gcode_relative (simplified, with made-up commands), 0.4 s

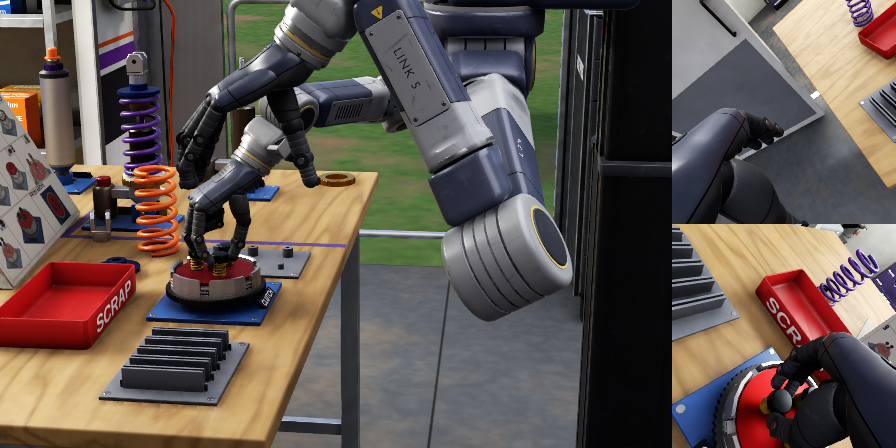R 461 -90 87, 0 0 -100, 89 45 0, 21, tips 13 29 124, 24 65 125, 7 65 125, -10 40 61, -22 40 55. L 305 369 328, 0 0 -100, -100 0 0, 96, tips 15 12 123, 21 -106 124, 4 -106 125, -13 -107 122, -28 -104 102. Base. Camera 61 1433 603, 14 -95 -29, -99 -15 -1

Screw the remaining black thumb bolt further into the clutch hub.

T1 G91 G1 X0.0 Y-0.3 Z-1.2 A-0.3 B0.5 C31.0 S24.5
T1 M100 (thumb) -0.2 -1.0 0.1
T1 M100 (middle) -0.1 1.1 0.2
T1 M100 (ring) 0.0 0.0 1.8
T1 M100 (little) -0.3 0.0 1.2
